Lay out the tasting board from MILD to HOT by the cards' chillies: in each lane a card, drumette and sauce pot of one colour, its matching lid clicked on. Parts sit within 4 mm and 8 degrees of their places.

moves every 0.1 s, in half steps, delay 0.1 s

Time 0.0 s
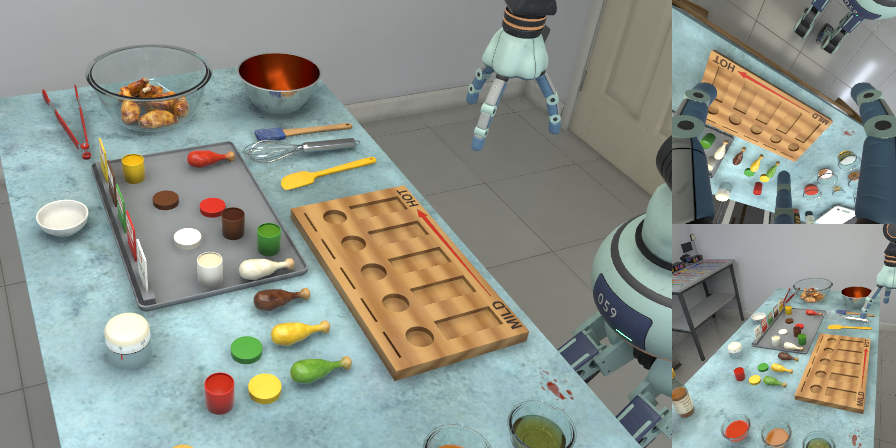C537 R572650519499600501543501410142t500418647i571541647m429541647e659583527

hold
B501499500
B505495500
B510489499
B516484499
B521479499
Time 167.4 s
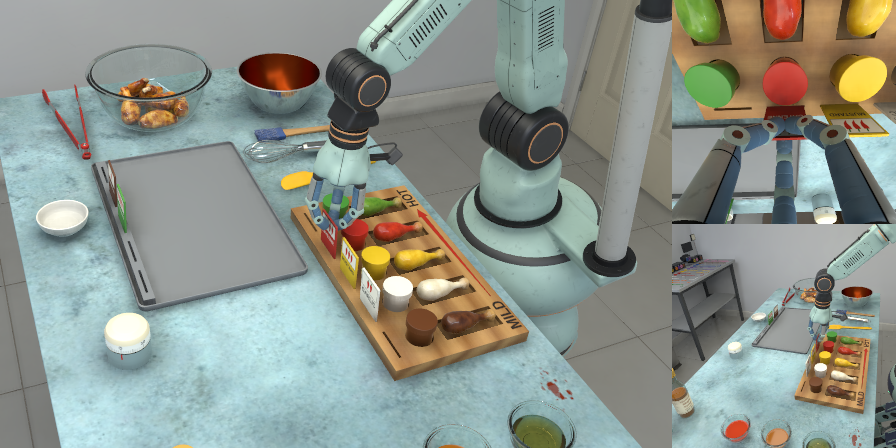C537 R509696510491600496486495401005t500492647i508505646m488507648e577585551

Rm492504499
Rt500492500i506503501m497502500
Rt500499500m500499500
hold
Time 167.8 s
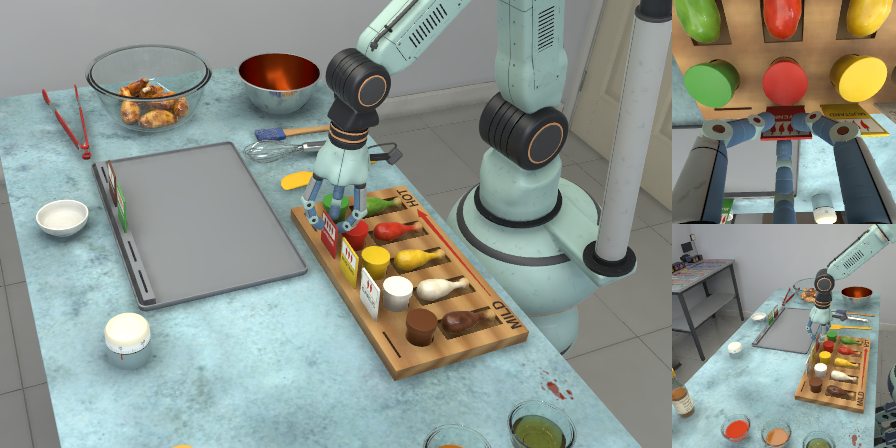C537 R509696510491599496486495401023t500480646i515509646m482511647e577585551

hold
hold
hold
hold
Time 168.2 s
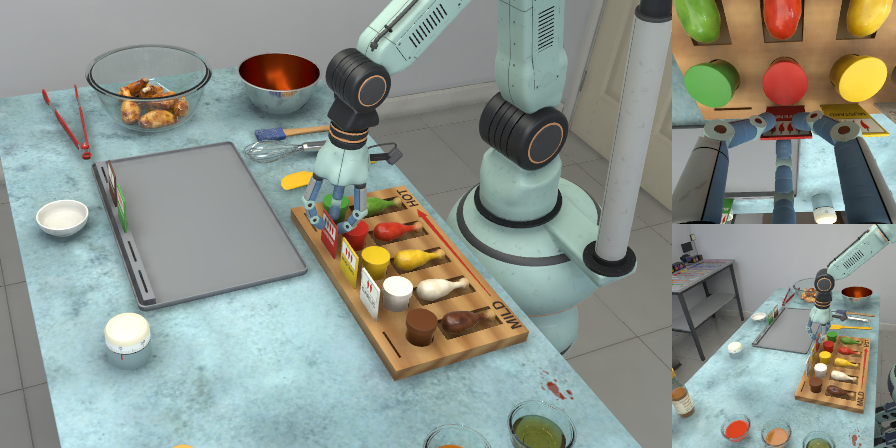C537 R509696510491599496486495401022t500481646i516509647m483509647e577585551

hold
hold
hold
hold
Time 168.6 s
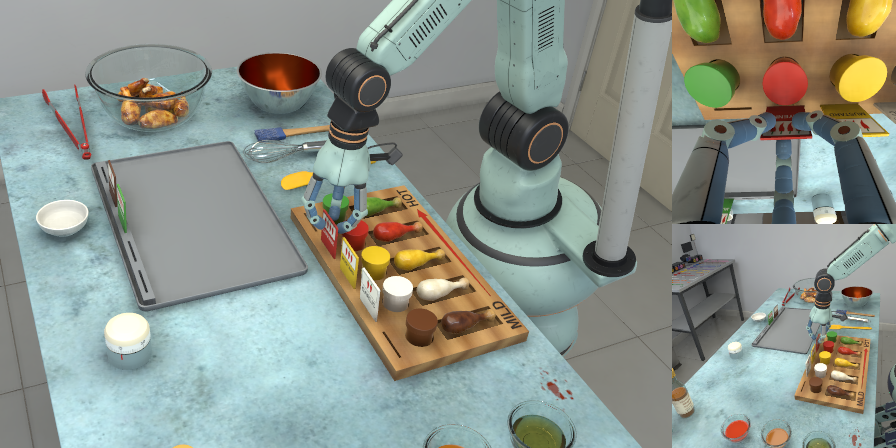C537 R509696510491599496486495401022t500481646i516509647m483509647e577585551

hold
hold
hold
hold
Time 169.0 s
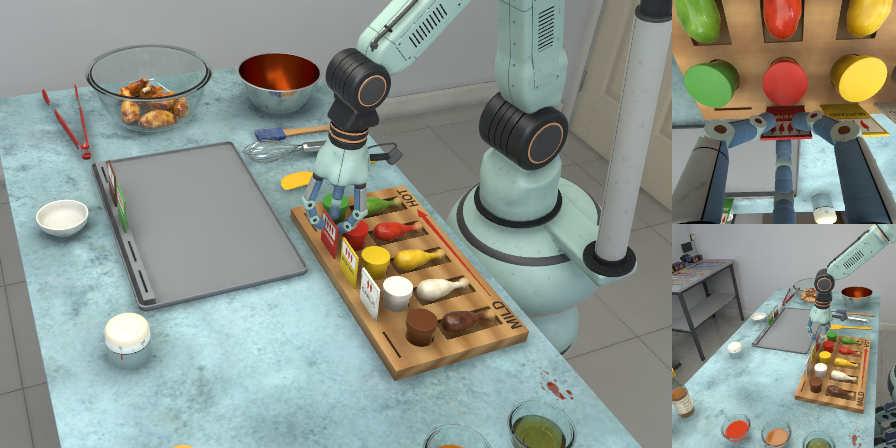C537 R509696510491599496486495401022t500481646i516509647m483509647e577585551

R500482500
R496460500t500498500i502501500m499501500
R477440502
R453434506
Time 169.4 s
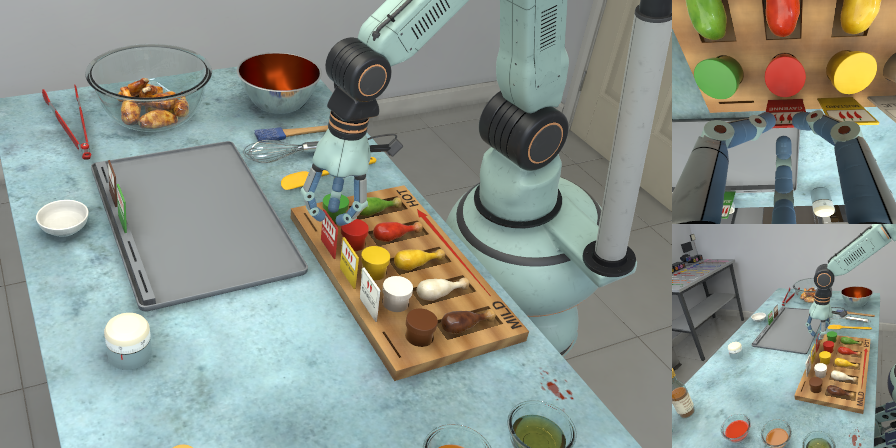C537 R509691510491599496486495401023t500480646i517510647m483510647e578584553

R426450510
R408474513500498500500
R400490514499498503500
R397498512
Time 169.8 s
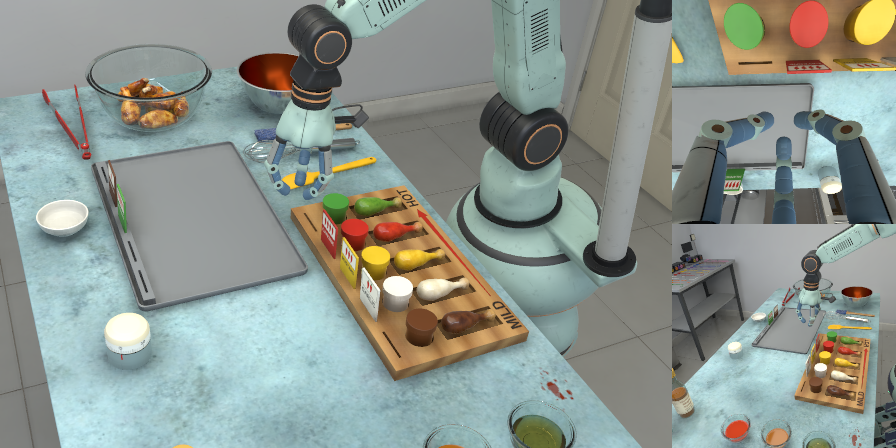C537 R492681513491600495487494401025t500479646i518510647m482510647e573586550

R398502514
R400504514
R397502512
R400502514500500504500
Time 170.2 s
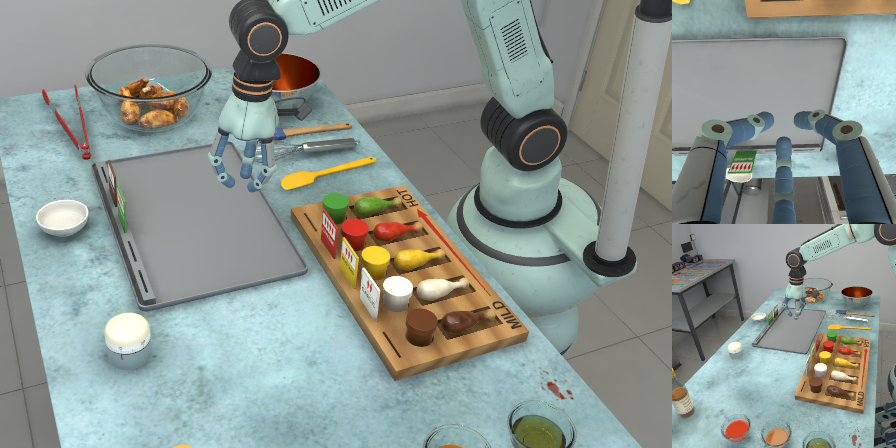C537 R470682516491599495487494401025t500479646i518510647m482510647e557592546

R398502514
R398502514
R399502512
R399502512499498503500
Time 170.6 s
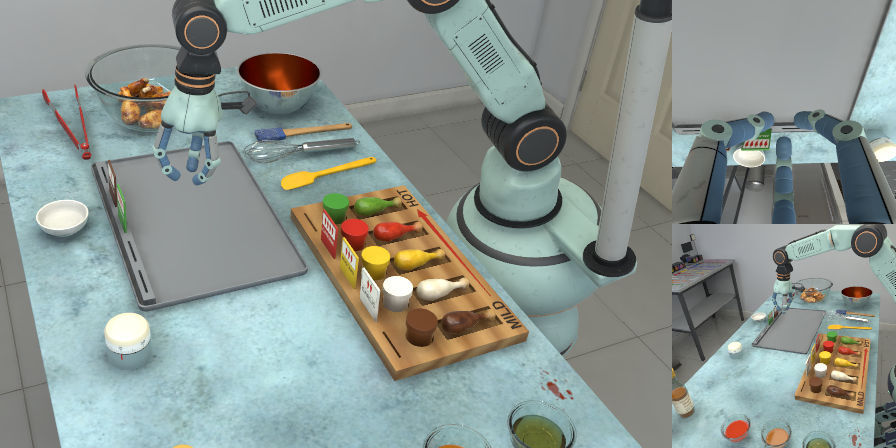C537 R448682519490599495487494401025t500479646i518510647m482510647e540602543

R400502514
R406500513
R426500510
R451500506501500504500
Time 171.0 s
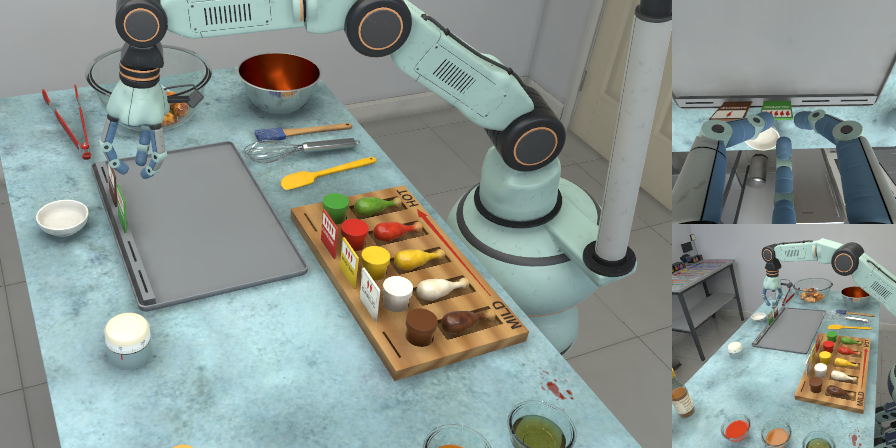C537 R427683522490599495488494401025t500479646i518510647m482510647e521621543

R475500503
hold
hold
hold
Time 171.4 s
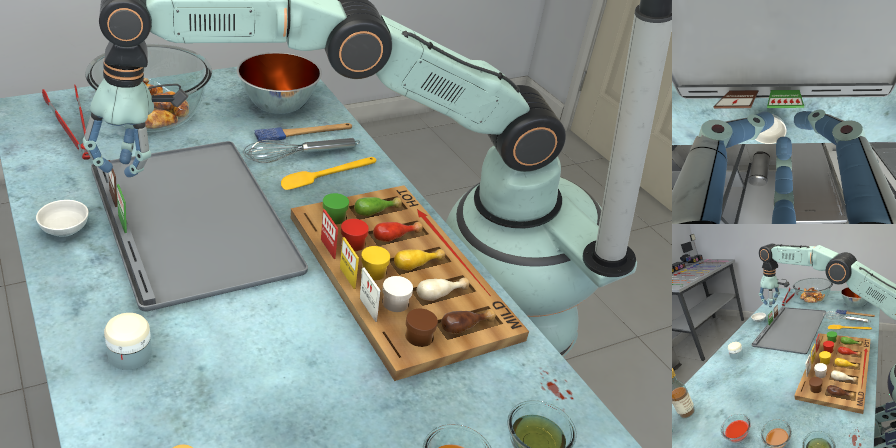C537 R422683523488599495488494401025t500479646i518510647m482510647e515630543

hold
R499514498
R499530496
R499540496498498501500
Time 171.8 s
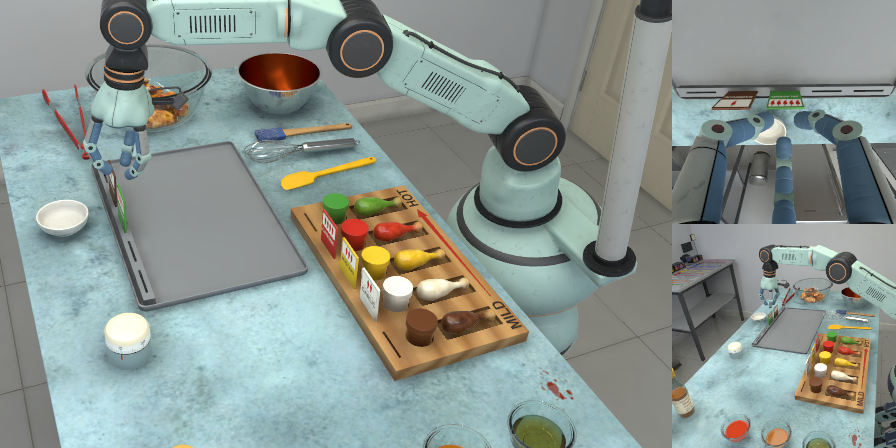C537 R422685523488599495488494401025t500479646i518510647m482510647e515630543

R497546497
R497542497500500500500
R497536497t500505500i496497500m505497500
R497530499
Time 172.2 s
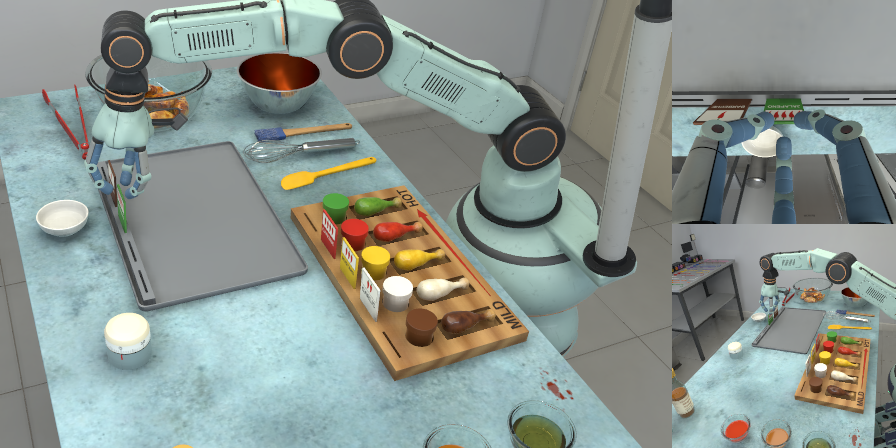C537 R422694522488599495489493401025t500479646i518510647m482510647e515630542

R498524501i496497500
R500514500t500505500i495498500m505497500
Rt500504500i495498500m505497500
Rt500505500i495498500m505497500
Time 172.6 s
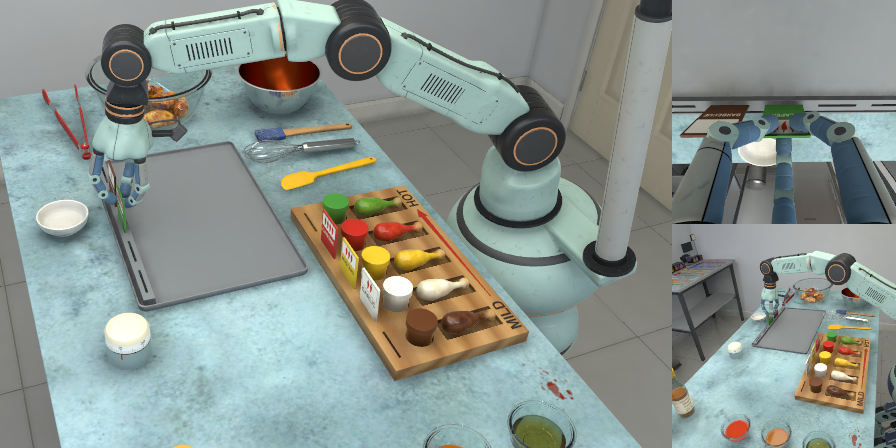C537 R422698522488599495489493401013t500485646i513507647m488507647e515631542

Rt500505500i495497499m505497499
Rt500505500i495497499m501499499
Rt500505500i495497500
Rt500506500i495498500
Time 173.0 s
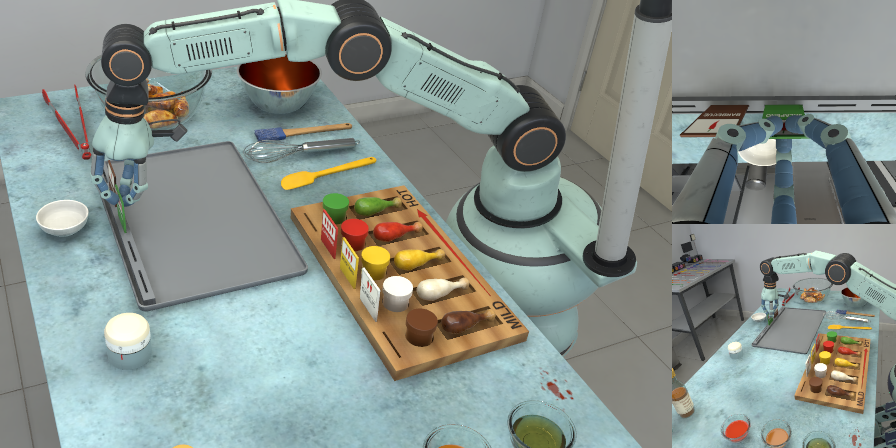C537 R422698522488599495489493401005t500490647i509505647m490506647e515631542

Rt500501499i497499499m502499499
Rt500505497i494497496m509495496
Rt500509493i488493491m515491491
R500496500t500513492i484491488m519489488
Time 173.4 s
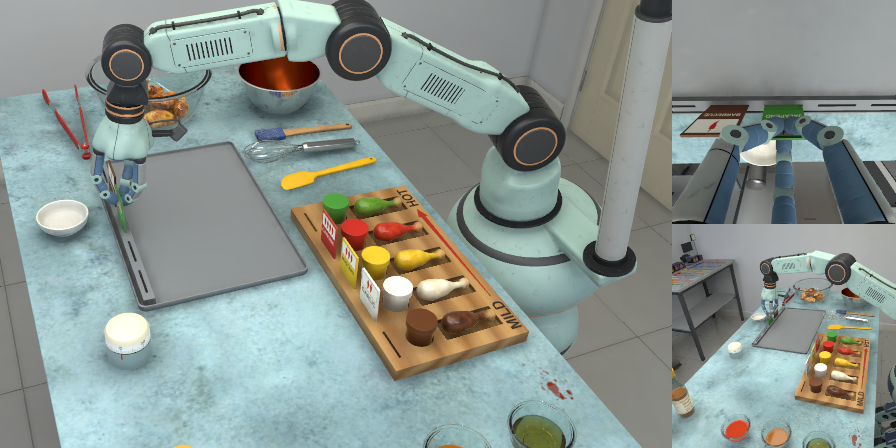C537 R422698522488599495489493401002t500492647i507504647m490506647e515631542

R500478500
R504454500i485492490
R529434503
R555424504501500497500
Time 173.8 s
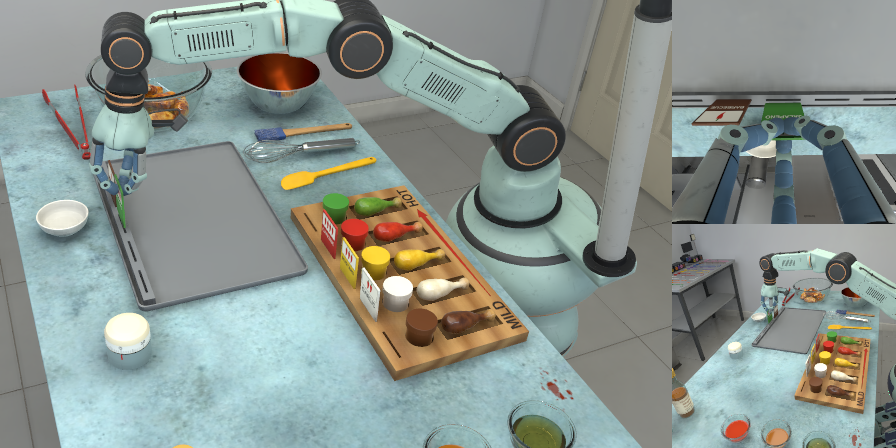C537 R422692522488599495489493401000t500493646i506503646m491505647e515630542

R584436506
R599458506500500496500
R611474508502500495500
R611486510502500495500
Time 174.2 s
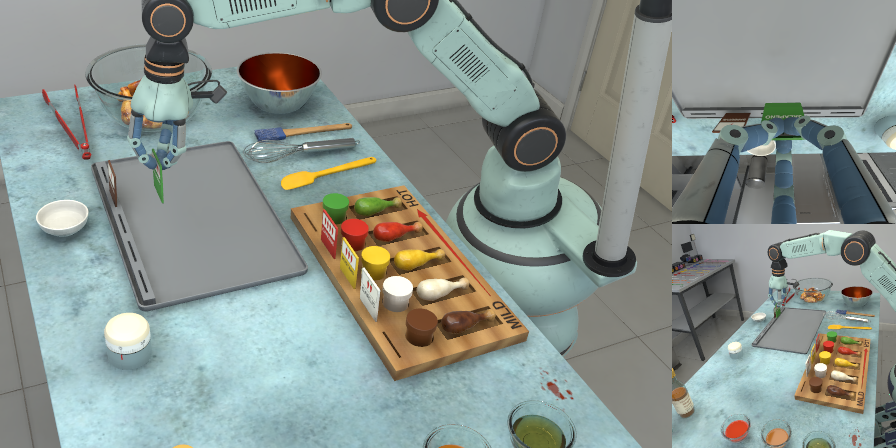C537 R441680523490599495489494401000t500493646i506503646m491505647e530610544

R609494509502500495500
R612498507502500495500
R612500507502500495500
R609502509502500493500
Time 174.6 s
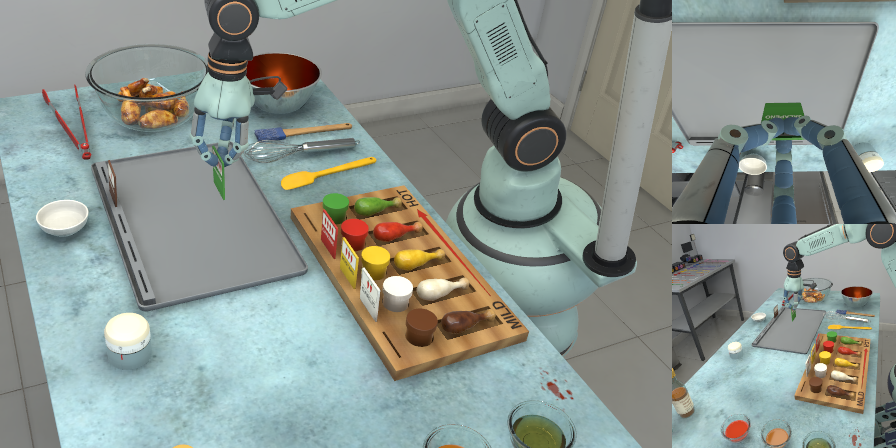C537 R466678525492600497488496401000t500493646i506503646m491505647e551595547

R608508507
R608514507502500495500
R604524508502500495500
R595536508
